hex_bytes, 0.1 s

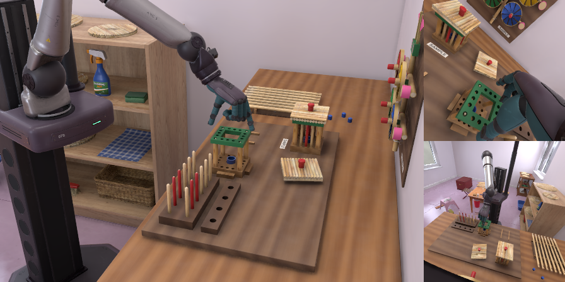R 53 526 1147, -3 100 -4, 95 1 -31, 72, tips 15 -12 123, 15 105 124, 6 45 80, -10 40 75, -20 38 76. Base. Camera 684, 0 45 89, 100 0 0

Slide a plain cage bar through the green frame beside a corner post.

80080080080080080041D800800800800800800800800800800800800800800800800800800
